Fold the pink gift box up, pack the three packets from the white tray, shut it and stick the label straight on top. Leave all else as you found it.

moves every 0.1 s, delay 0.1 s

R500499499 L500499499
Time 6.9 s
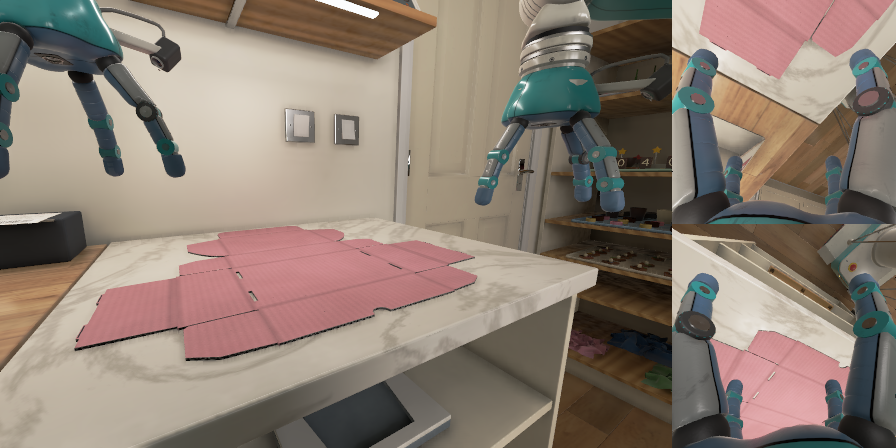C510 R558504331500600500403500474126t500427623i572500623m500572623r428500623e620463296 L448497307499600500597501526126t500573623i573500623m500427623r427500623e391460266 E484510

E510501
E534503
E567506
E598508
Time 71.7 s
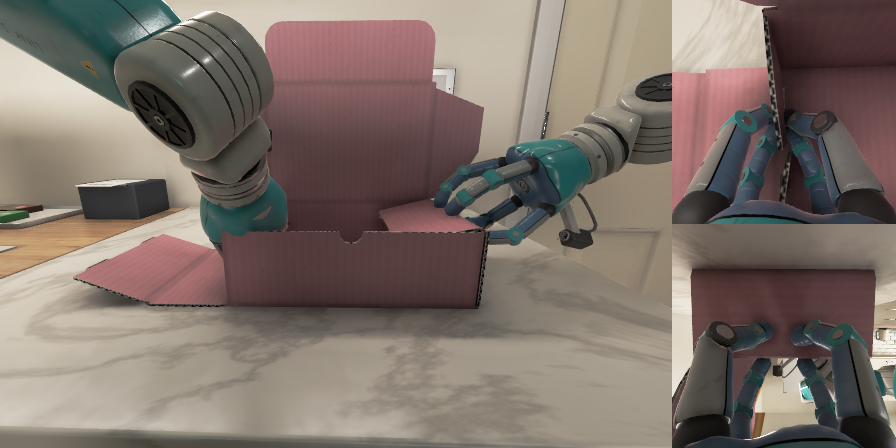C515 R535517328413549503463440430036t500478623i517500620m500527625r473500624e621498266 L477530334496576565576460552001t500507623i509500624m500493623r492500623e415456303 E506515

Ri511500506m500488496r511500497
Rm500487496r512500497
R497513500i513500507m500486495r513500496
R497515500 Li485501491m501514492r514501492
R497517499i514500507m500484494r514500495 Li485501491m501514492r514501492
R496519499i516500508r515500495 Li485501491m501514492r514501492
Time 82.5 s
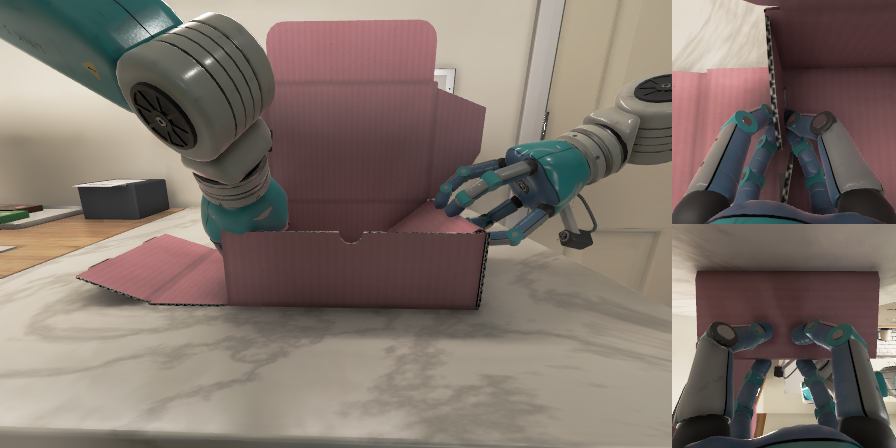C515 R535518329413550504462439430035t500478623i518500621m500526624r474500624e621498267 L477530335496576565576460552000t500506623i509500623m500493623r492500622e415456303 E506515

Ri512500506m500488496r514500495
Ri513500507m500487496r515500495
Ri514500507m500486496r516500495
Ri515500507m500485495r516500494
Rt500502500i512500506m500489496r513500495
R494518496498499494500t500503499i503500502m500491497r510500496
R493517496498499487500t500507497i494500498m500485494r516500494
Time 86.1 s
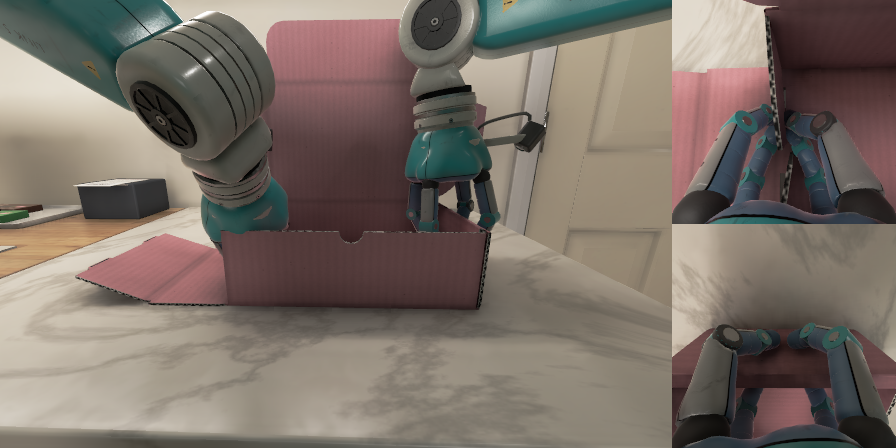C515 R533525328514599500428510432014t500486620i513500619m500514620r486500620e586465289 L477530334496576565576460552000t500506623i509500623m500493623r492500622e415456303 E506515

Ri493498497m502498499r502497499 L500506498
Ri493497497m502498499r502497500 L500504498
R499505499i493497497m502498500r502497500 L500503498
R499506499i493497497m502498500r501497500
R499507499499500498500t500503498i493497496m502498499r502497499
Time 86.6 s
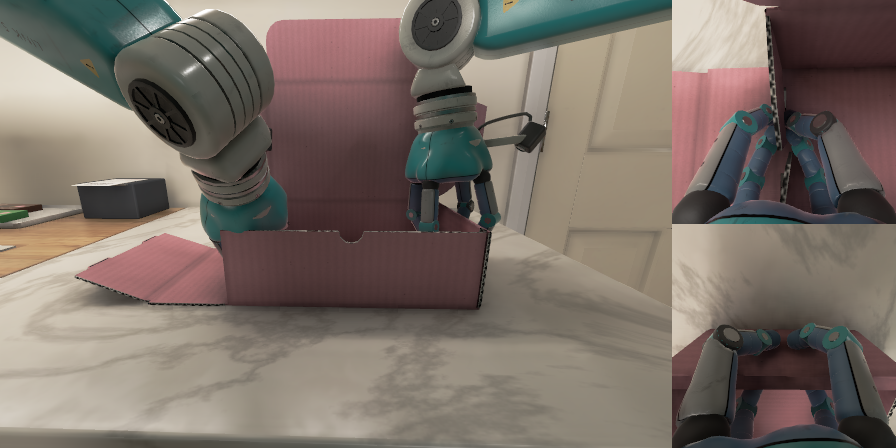C515 R533525328514599500428510432014t500487620i513500619m500514620r486500620e586466289 L477530334496576565576460552000t500506623i508500623m500493623r492500622e415456303 E506515

R498506499i493497496m502498499r502497499
R498506499500500498500i493497497m502498499r502497499
Ri493497498m502498500r502497500
R498505499500500499500i493497498m502498500r502497500
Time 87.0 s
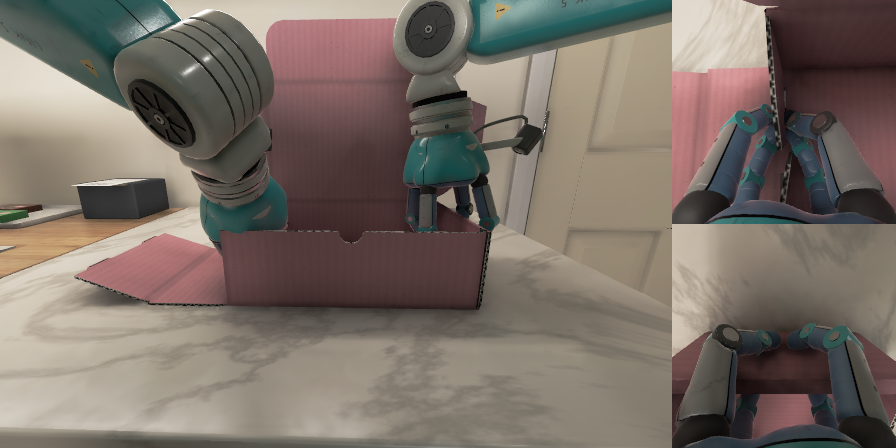C515 R533526328517599500428512432015t500487619i513500618m500515620r486500620e584466289 L477530334496576565576460552000t500506623i508500623m500493623r492500622e415456303 E506515

Ri492497497m502498500r502496500
Ri492497496m502498499r502496499
Rt500504499i492497496m502497499r503496499
R499501500500500502500t500506497i488496493m502493496r507496496 Lt500480486i471500477m500528478r527500479
R500498500500500505500t500507497i488496493m503492497r508496497 Lt500482488i473500480m500526481r525500482
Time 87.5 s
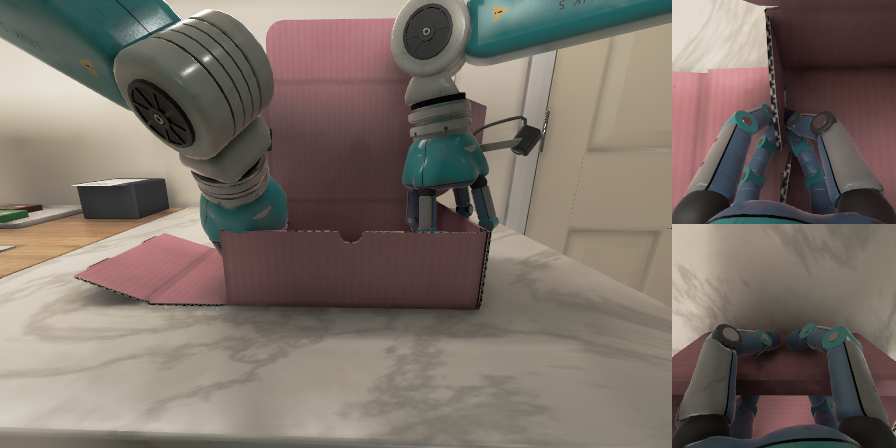C515 R533526328517598500428513432015t500487619i513500618m500515620r485500620e585466289 L477530334496576565576460552000t500506623i508500623m500493623r492500622e415456303 E506515

R500495500500500507500i488496493m503492496r508496496 L500502498t500484489i475500482m500524483r523500484
R500493500500500507500t500505497i489496494m502493497r507496497 L500501498t500484490i476500483m500523484r522500485
R500493499500500506500i489496494m502494497r507496497 L501500498t500485490i477500484m500522485r521500486
R500494499500500505500t500503499i492496496m502497499r503496499 L501499498i477500485
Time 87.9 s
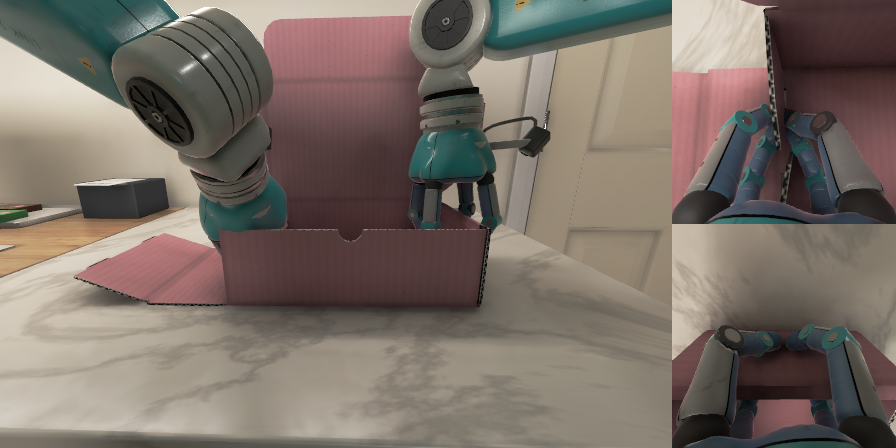C515 R534525327508600499427505432013t500488619i512500618m500515621r485500621e589466287 L477530334496576565576460551000t500506623i509500624m500493623r492500622e415455303 E506515

R500496500500500503500t500502499i493497497m502498499r502496499 L501499498t500486491i478500486m500521486r520500487
R500497500i493497496m502497498r503496498
Ri493497496m502497498r503496498
Rt500504498i491497495m502495497r505496497
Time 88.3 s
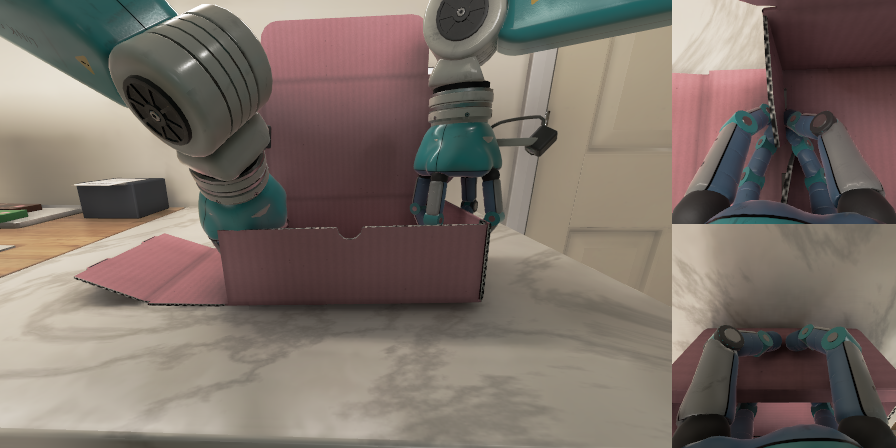C515 R534524328504600499427503432014t500488619i512500618m500515621r485500621e591466287 L477529334496575566576460551000t500506623i509500624m500493623r492500623e415455302 E506515

Ri491496495m502495497r506496497
Rt500502499i494497497m502498499r503496499 Li478500486r519500488
R499498499501500501500i494497497m502498499r502496499
R499500499505500502500i494497497m502498499r503496499
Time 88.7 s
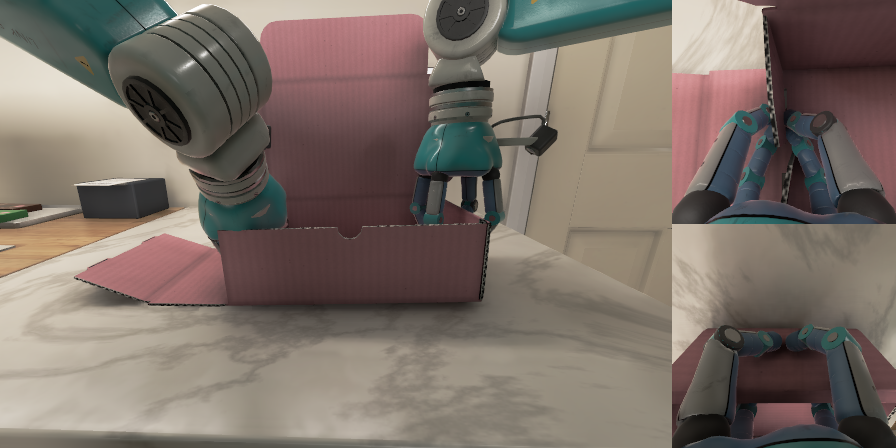C515 R534524328504600500427503432014t500488619i512500618m500515621r485500621e591466287 L477529334496575566576460551000t500506623i509500624m500493623r492500623e415455302 E506515

R499503499511500503500t500503499i492497496m502496499r505495498 L501502499
R499503499516500503500t500504498i490496495m502494498r507495497
R499502500518500501500t500506496i489496493m502492496r509495495
R499501501518500500500i488496493m502492496r509495495
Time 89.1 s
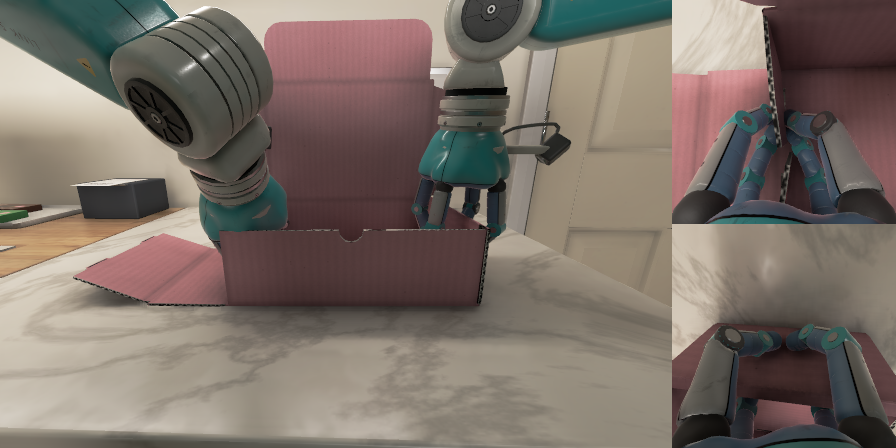C515 R534525328501598518427513433013t500488619i512500618m500515621r485500621e595466285 L477529334496575566576460551000t500506623i509500624m500493623r492500623e415456303 E506515

R499501502517500500500t500505497i488496493m502493496r509495495
R499501502516500501500i488496493m502493496r509495495
R499501503517500501500i489496494m502493497r509495495
R499502503517500500500i489496493m502494497r509495495
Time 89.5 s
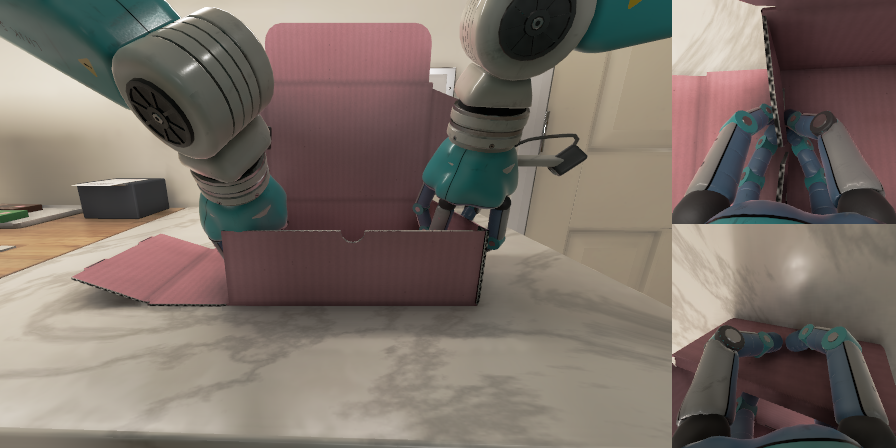C515 R534526329502591541427530438012t500489619i512500618m500514620r485500621e599465284 L477529334495575566576460551000t500506623i509500624m500493623r492500623e415456303 E506515

R499502503516500500500i489496494m502494498r509495495
R499501503512500500500i489496494m502494498r509495495
Ri489496494m502494498r509495495
Ri489496494m502494498r509495495
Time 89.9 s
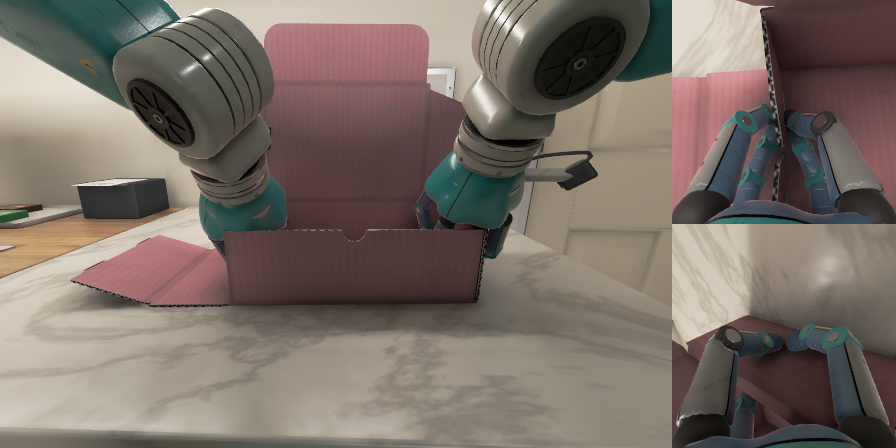C515 R534526331502581558428542444012t500489619i512500618m500514620r485500621e601467283 L476529334495575566576460552000t500506623i509500624m500493623r492500623e415456303 E506515

Ri489496494m502495498r509495495
Ri489496494m502495498r509495495
R499502501i489496494m502495498r509495495
R499504502i489496494m502495498r509495495
R499506502i489496494m503495498r509495495
R499508502500501501500i489496494m503495498r509494495
R499510502i489496494m503495498r509494495
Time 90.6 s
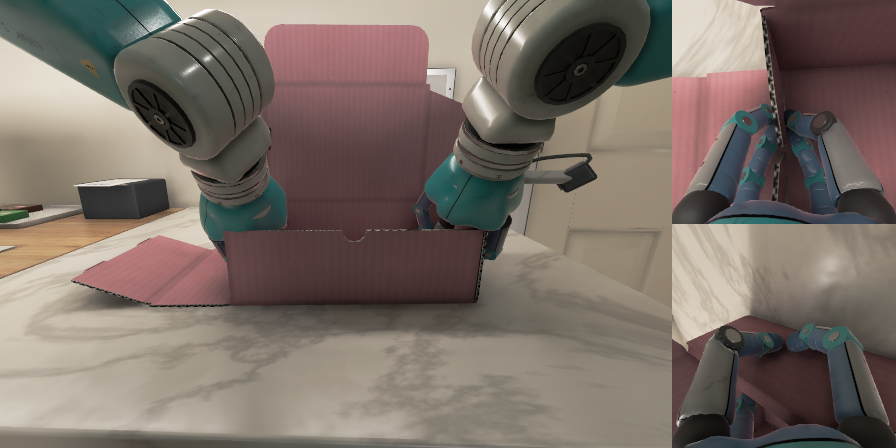C515 R534526331502581559428542445012t500489618i512500617m500514620r485500620e601467284 L476530334495575566576460552000t500506623i509500624m500493623r492500623e415456303 E506515

R499512502t500502499i492500498m500490495r512500494
R499514503e497506502
R500499501500500500500 L500500501500500500500
Ri491500496r511500494
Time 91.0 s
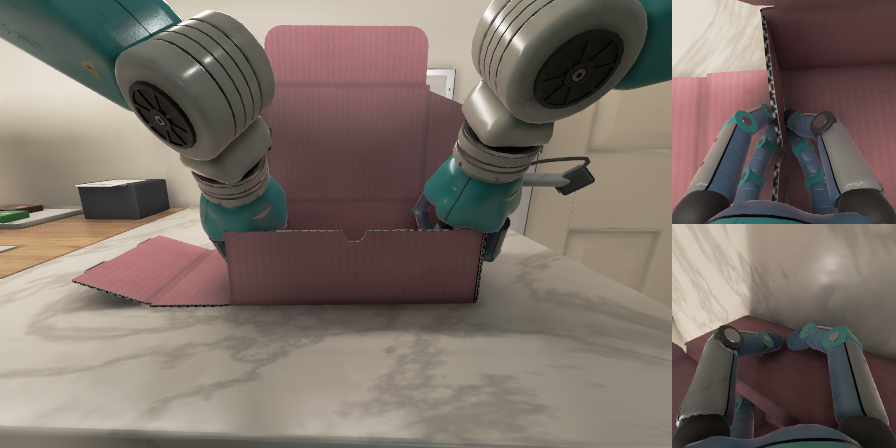C515 R534526331502581558428541444012t500488619i513500619m500513619r486500620e601467284 L476529335495575566576460552000t500506623i509500624m500493623r492500623e415456303 E506515

R500500501
Rt500504498i490500495
hold
hold
R499502499
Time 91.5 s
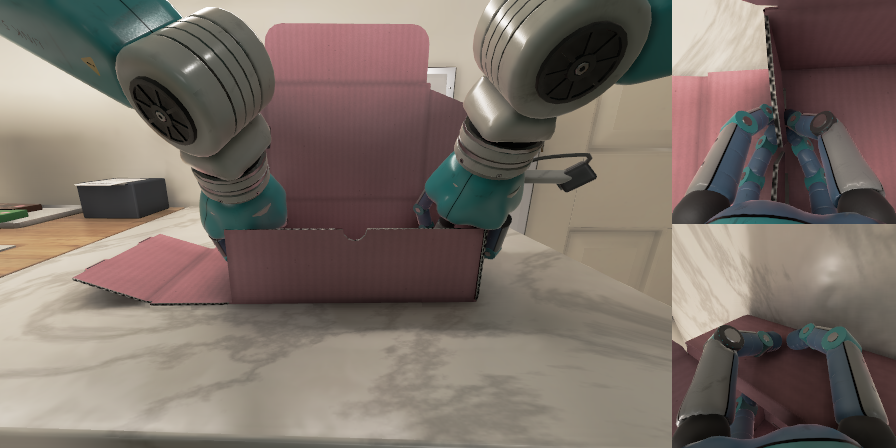C515 R534526331502581559428542445012t500488619i513500619m500513619r486500620e601467283 L476529335495576565575460552000t500506623i509500624m500493623r492500623e415456303 E506515

R499504499
R499507499500501500500
R499509499 L500501499
R499511499
R499513499 L501502499
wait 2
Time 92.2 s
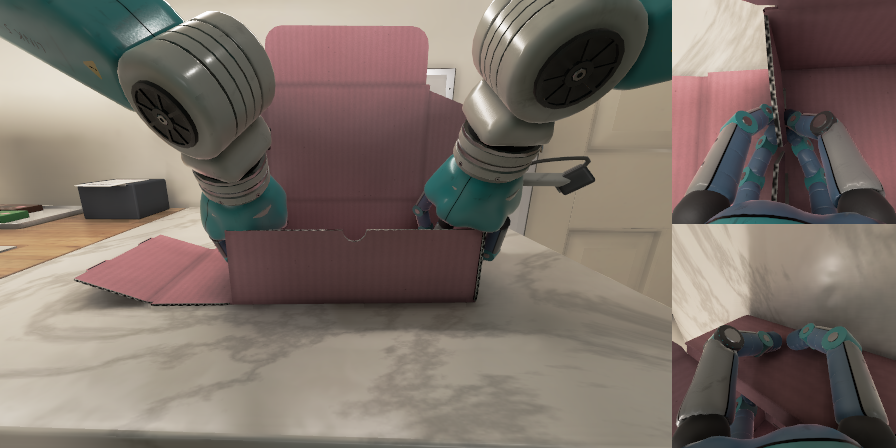C515 R534527332502581559428542445011t500488619i513500619m500513619r486500620e601467284 L476529335495575565575460552000t500506623i509500624m500493623r492500623e415456303 E506515

R499513499
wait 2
R500513499t500502499i495500498m500495498r506500497
R501514499t500500501i499500500m500499500r501500500
Rt500498500i502500500m500501500r499500500
Rm500502500r499500500
Rr499500500
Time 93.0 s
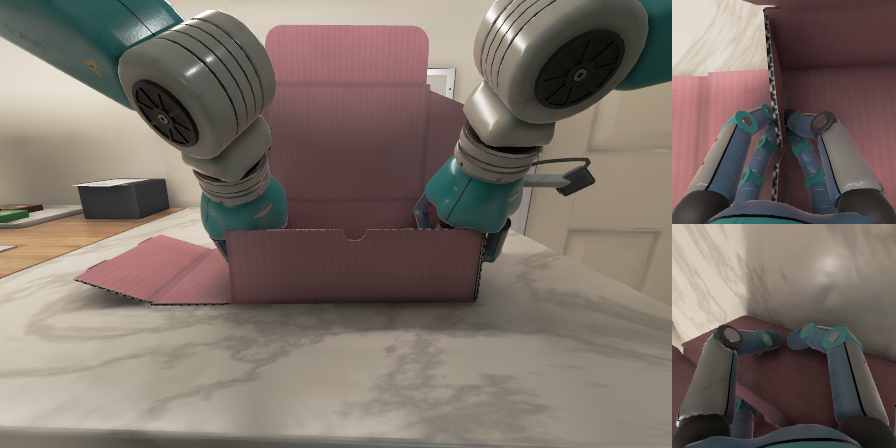C515 R534527331501582557428540444015t500486619i514500619m500515619r484500620e601468284 L476529335495575565575460552000t500506623i509500624m500493623r492500623e415456303 E506515

hold
hold
hold
R501511500t500495504i505500504m500507503r495500502
R502512500t500498502i499500501m500498501r504500499
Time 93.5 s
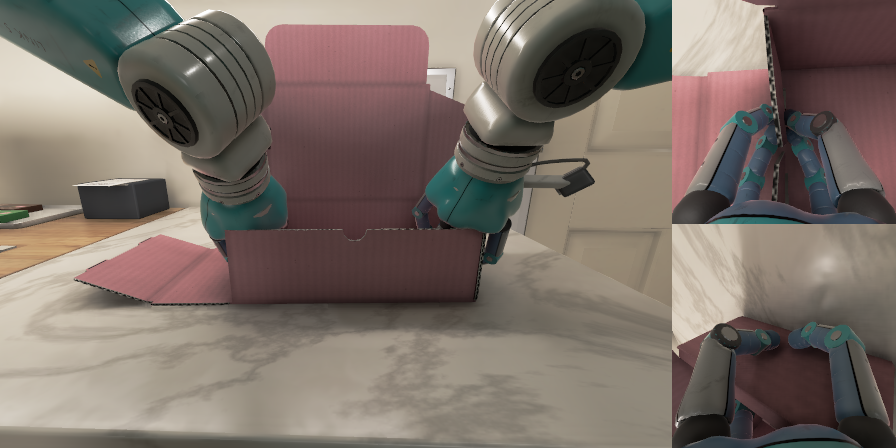C515 R534527331501583556428539443016t500486619i515500619m500516619r483500621e601468283 L476529335495575565575460552000t500506623i509500624m500493623r492500623e415456303 E506515

Rt500506498i489500495m500487495r515500493
Rt500512493i481500489m500480489r521500488
Rt500508496i488500493m500485492r517500491
Rt500501499i494500497m500490495r512500494
